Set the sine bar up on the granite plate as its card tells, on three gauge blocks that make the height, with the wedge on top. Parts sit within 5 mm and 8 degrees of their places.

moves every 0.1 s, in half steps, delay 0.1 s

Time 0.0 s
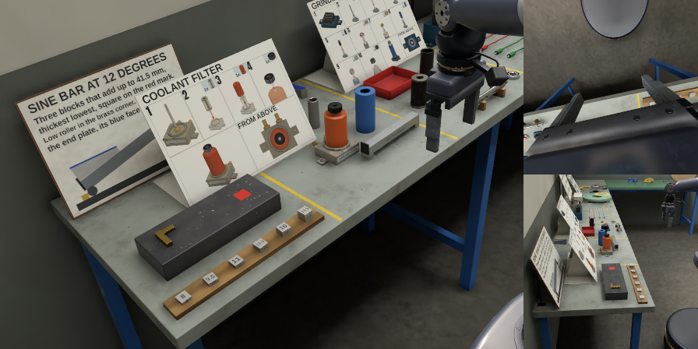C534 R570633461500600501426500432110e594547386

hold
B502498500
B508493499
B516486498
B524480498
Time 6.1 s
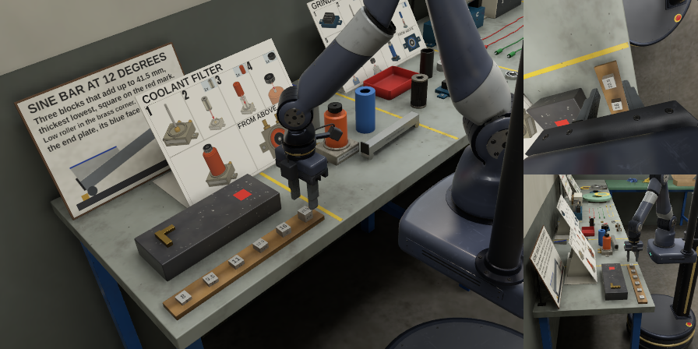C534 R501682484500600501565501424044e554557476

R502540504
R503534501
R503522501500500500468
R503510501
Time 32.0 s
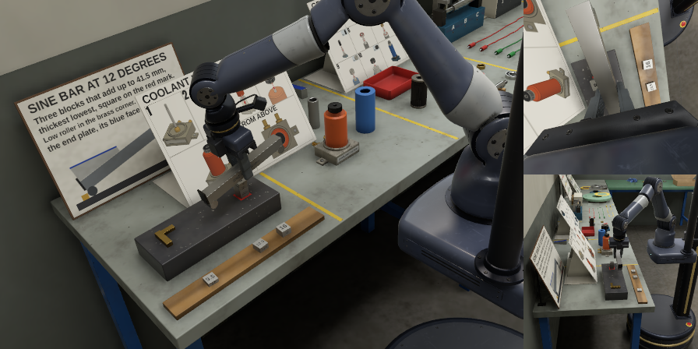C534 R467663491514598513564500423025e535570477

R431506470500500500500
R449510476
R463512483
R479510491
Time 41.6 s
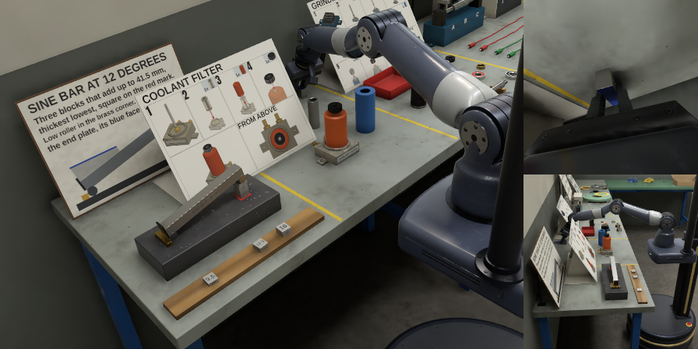C534 R506693646478589540412499452022e555617550

hold
R500486496
R503470492
R512446482500502500500
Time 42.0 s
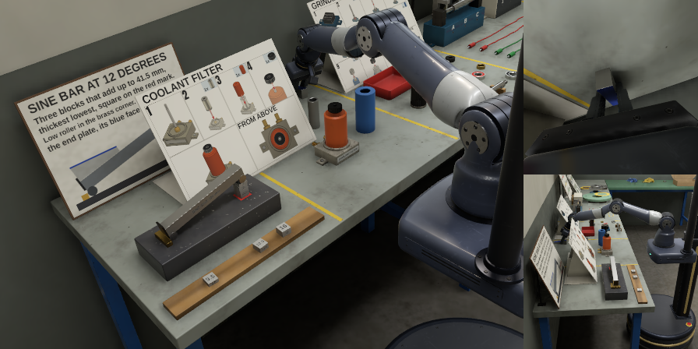C534 R506692645478589539412499452022e555616550

R524428468500504500500
R534420451503510501500
R539422438503516501500
R539428427503520501500
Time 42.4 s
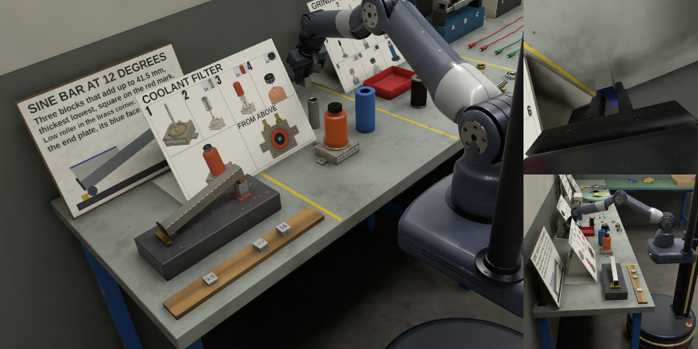C534 R511679639479589541410499456022e558598544

R537432422504524498500
R530436416504528498500
R523438415504530500500
R515444411504530500500
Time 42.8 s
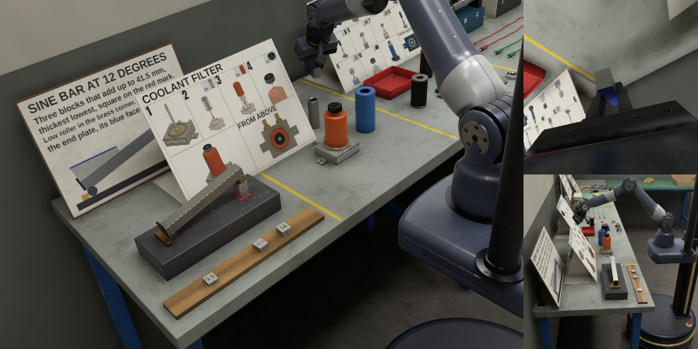C534 R518665622487587547404500472022e562576529

R508446406504532498500
R501450404504534498500
R497454404506534498500
R493460401506534498500
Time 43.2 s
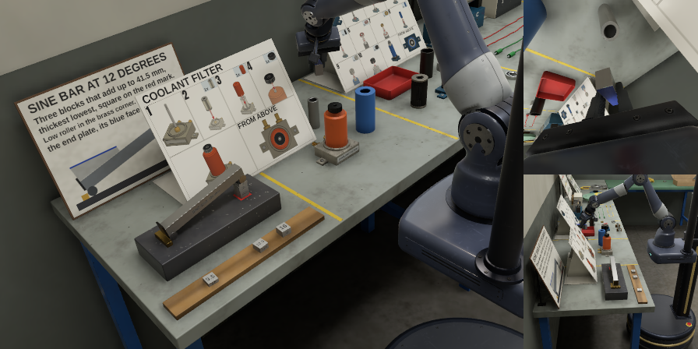C534 R520654602499586551400501496022e564563513

R492464397504534498500
R492470397504532498500
R492476397506530498500
R493478395506528498500
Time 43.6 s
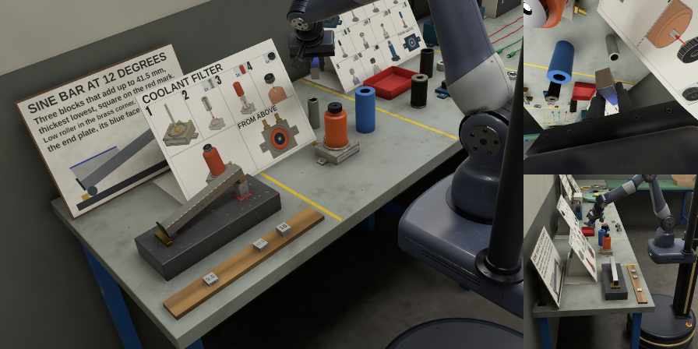C534 R519647580512584553402501521022e565557499

R495482394503526497500
R494486398501522497500
R495490405501518497500
R497492421502512499500
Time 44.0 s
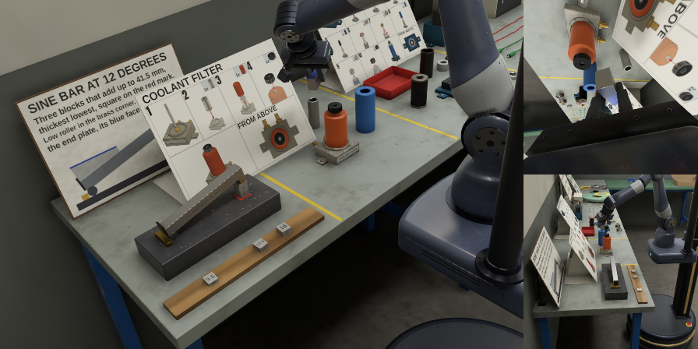C534 R517643557524582552408502539022e566554489

R498494438502508499500
R498496458
R498498475
R502498488
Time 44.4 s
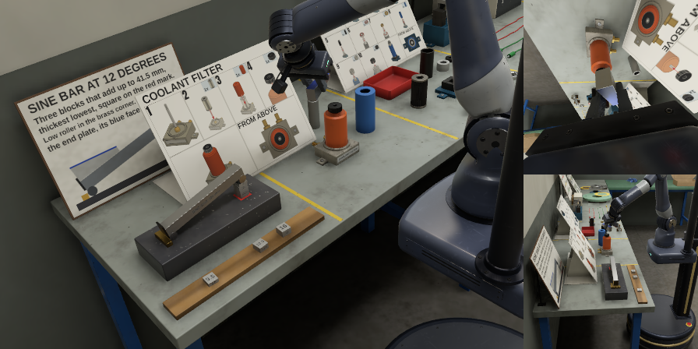C534 R517642543527581551410502544022e567553484

hold
hold
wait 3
R501498502
hold
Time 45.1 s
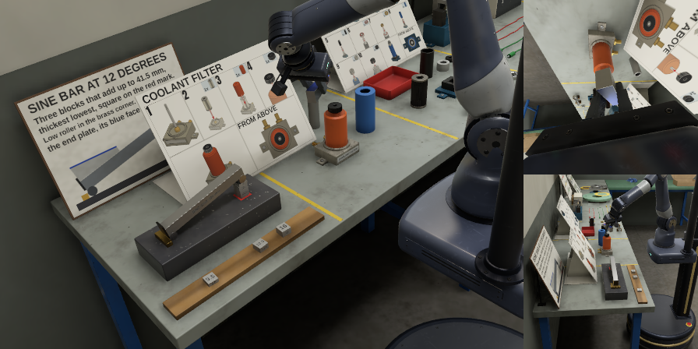C534 R517643542527582551411502545022e567552483

R503498501
hold
hold
B500501500
B499508500
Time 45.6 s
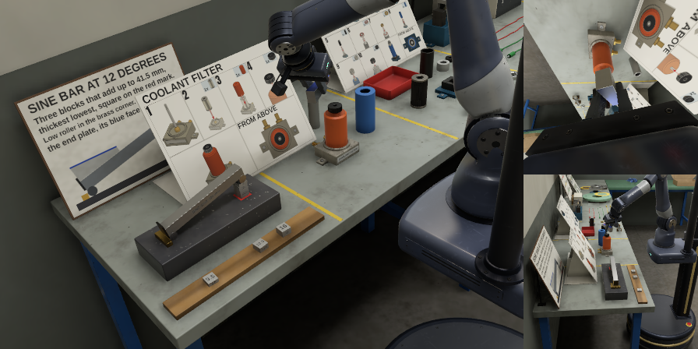C534 R517643542527582551411502545022e566553483

B498520500
B496534500
B495546500
B494554500
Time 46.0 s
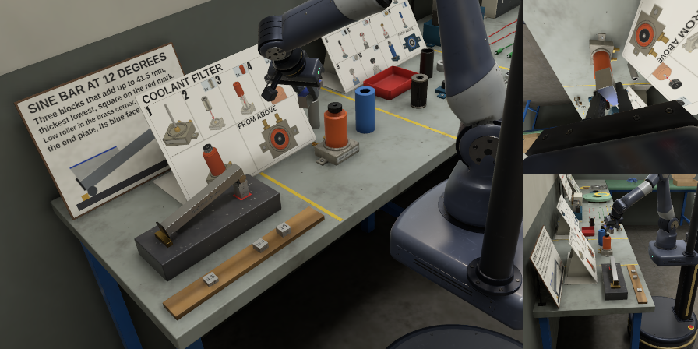C534 R509643535527582551411502545022e561553477

B494559500
B493558500
B494553500
B495546500
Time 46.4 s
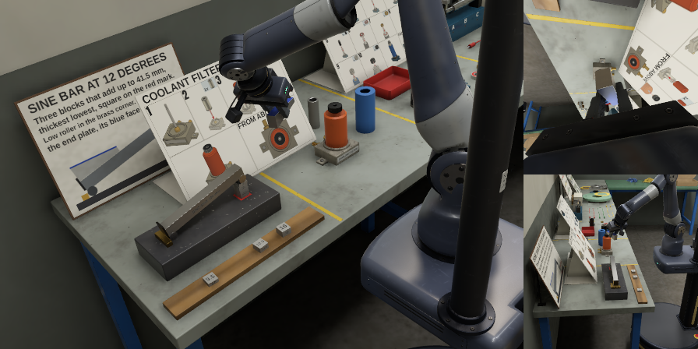C534 R491643516528581551411502545022e543553459

B496536500
B497523500
hold
hold
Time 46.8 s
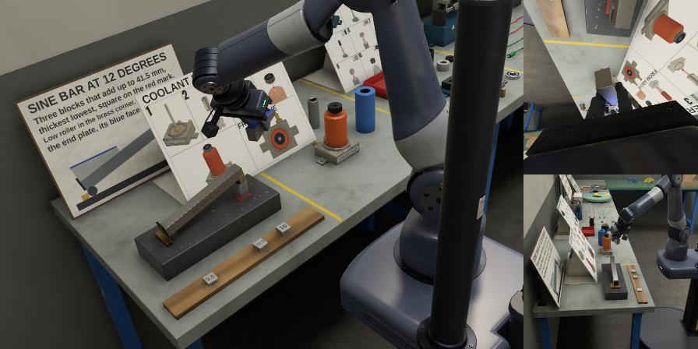C534 R482643506528581551411502545022e532553448

R503496501 B500500500
R498486496
R495474493
R487468490
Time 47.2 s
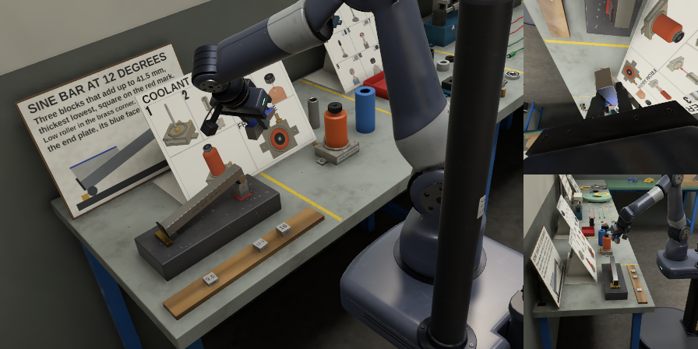C534 R482641506527582551411502545022e532552447

R473470481500504500500
R452492468502508499500
R437516457502512499500
R429532449504518500500
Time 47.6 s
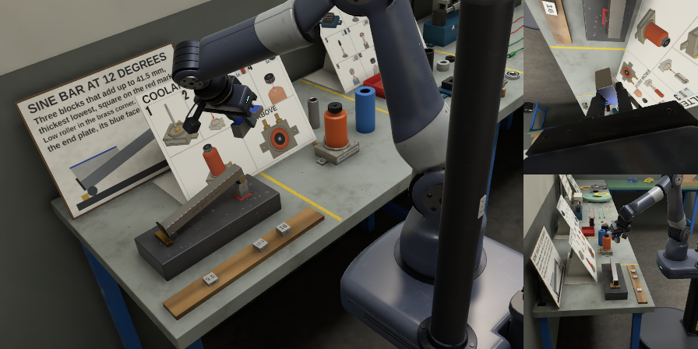C534 R474638500530581550412502548022e529553446

R428540448504522500500
R428544446504522500500
R428542448503522501500
R428542448503524501500
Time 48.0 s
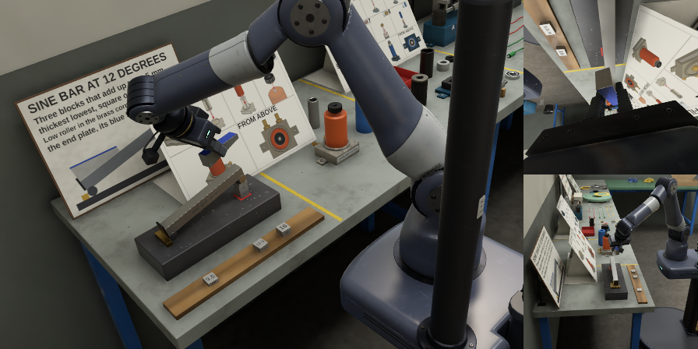C534 R457647489538580547421501562022e511562446

R428542448504524498500
R434540452504520498500
R441540457503514501500
R456540466501510502500
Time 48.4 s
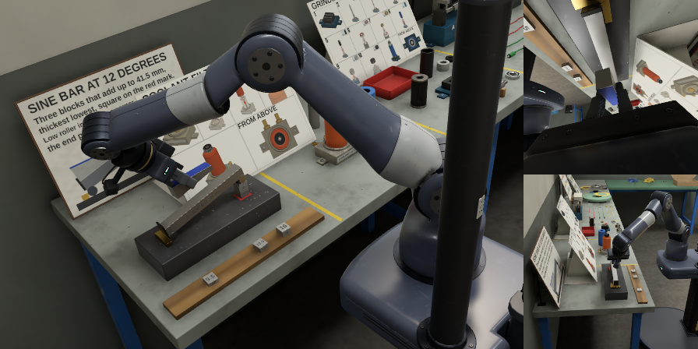C534 R441656478546578542433500574022e493577444

R471536477500506500500
R485526489500504500500
R496516495
R501506497
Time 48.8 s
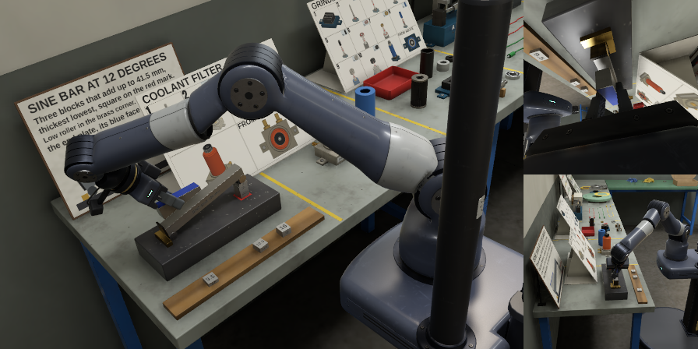C534 R435664473548578540436500577022e485587442

hold
R503496501
R503496501
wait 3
R504494498
hold
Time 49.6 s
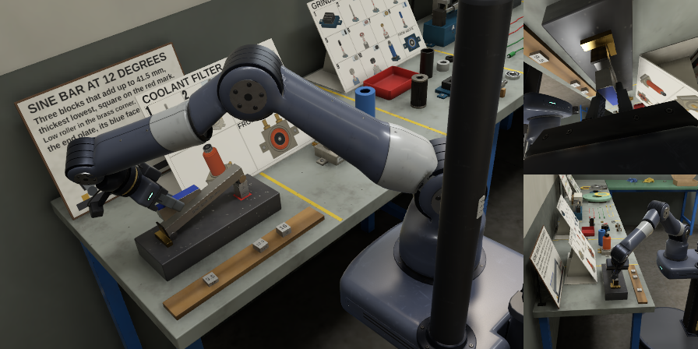C534 R435665473547579540436500577022e485588442

hold
hold
R504504500502500499500
R504512500
R501514497
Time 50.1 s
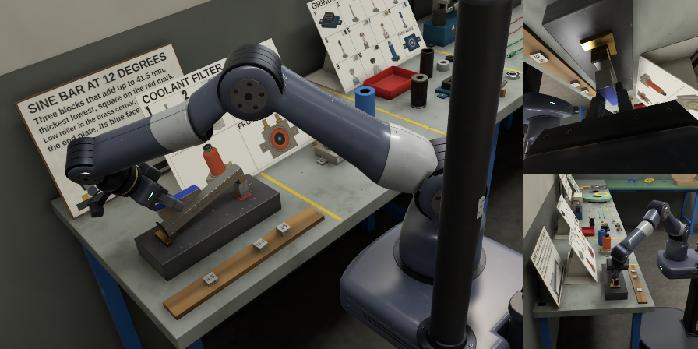C534 R435665473547578540436499577022e485588442

R498512496
R498508496
R498504496
R499502498
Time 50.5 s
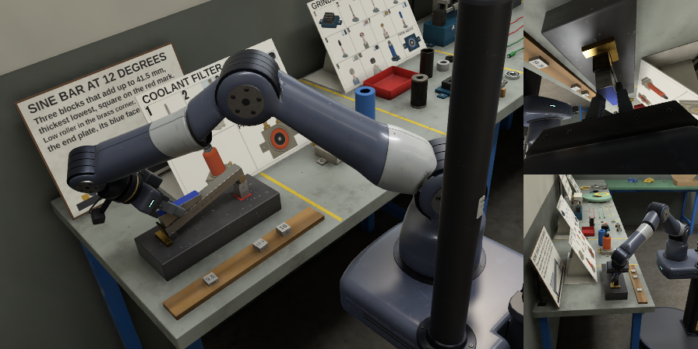C534 R435669473548578540436499577022e484590442

R502502499500500500522
hold
hold
hold
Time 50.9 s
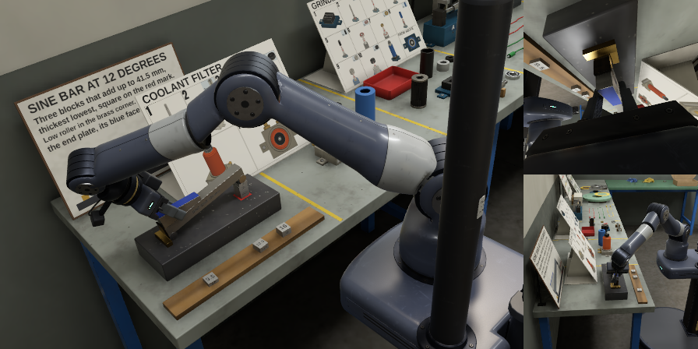C534 R434669473548578540436499577036e483590442

hold
hold
R503488501
R504476500
R504454498
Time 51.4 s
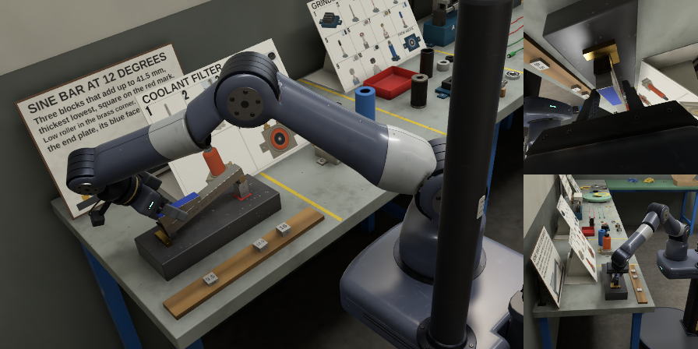C534 R434669473548578540436499577044e483590442

R506438498
R514426496
R523424493
R535430490
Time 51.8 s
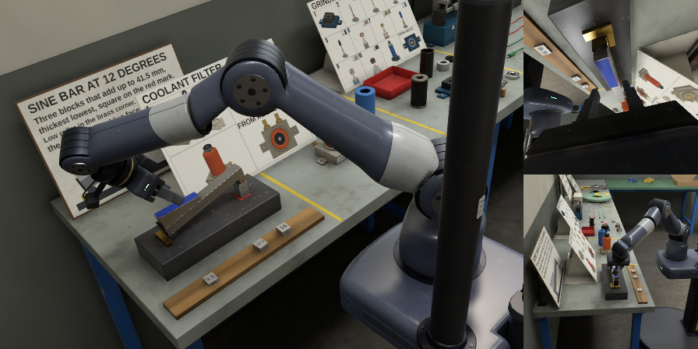C534 R436656472547578540436499577044e487584441

R542438487
R540450488
R532460489
R521474493
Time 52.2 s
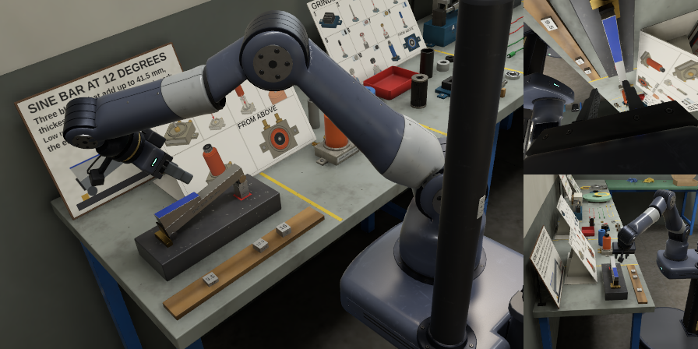C534 R443643470547578540436499577044e496574440

R514484496
R508492499
hold
hold
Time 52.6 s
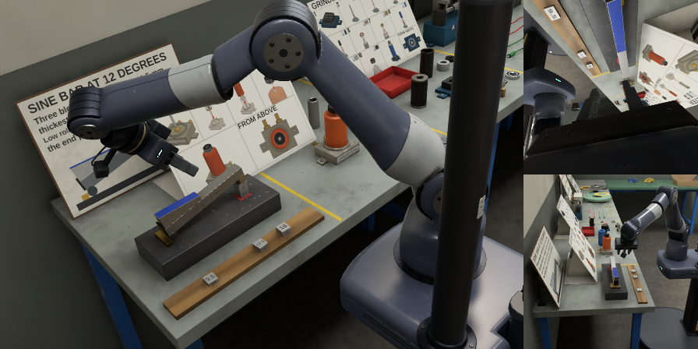C534 R446639469548578540436499577044e499571439

hold
hold
hold
hold
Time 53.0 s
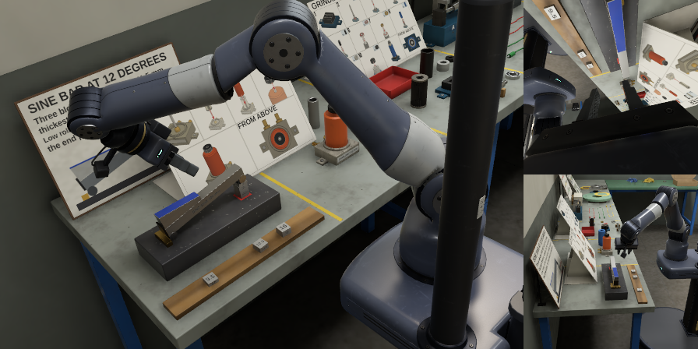C534 R446639469548578540436499577044e499571439

hold
hold
hold
hold
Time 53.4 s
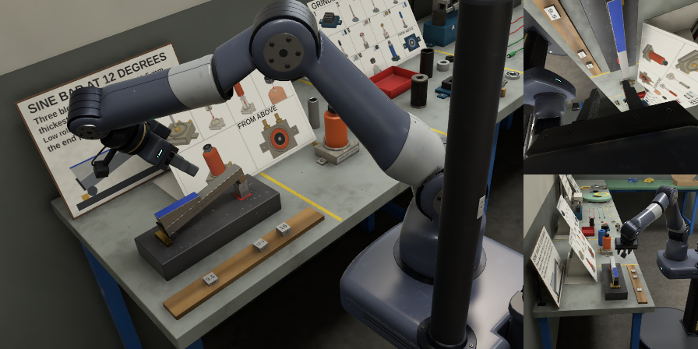C534 R446639469548578540436499577044e499571439

done
